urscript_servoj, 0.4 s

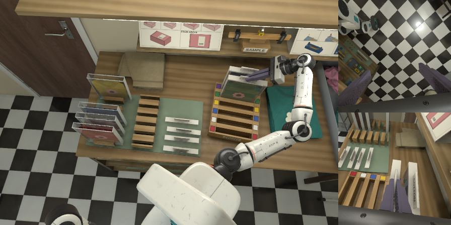R joints 89 119 -74 63 -52 98 -79, 210 -688 289, 60 34 -72, 50 -87 0, 5. L joints 129 -2 84 105 55 91 81, 260 529 331, 8 -6 -100, -7 100 -6, 128. Torso joints 393. Base. Camera 109 22 1253, 26 -29 -92, -74 -67 -1
servoj([1.5505, 2.0838, -1.2849, 1.0949, -0.9148, 1.7119, -1.3737]) # right
rq_move(246) # right
servoj([2.2431, -0.0434, 1.4665, 1.8256, 0.9548, 1.5930, 1.4080]) # left
rq_move(0) # left
set_torso([0.393])
set_base([0.000, 0.000, 0.0000])

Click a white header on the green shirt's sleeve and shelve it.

servoj([1.5499, 2.0857, -1.2831, 1.1001, -0.9146, 1.7112, -1.3703]) # right
rq_move(212) # right
set_base([0.000, 0.000, -0.0002])
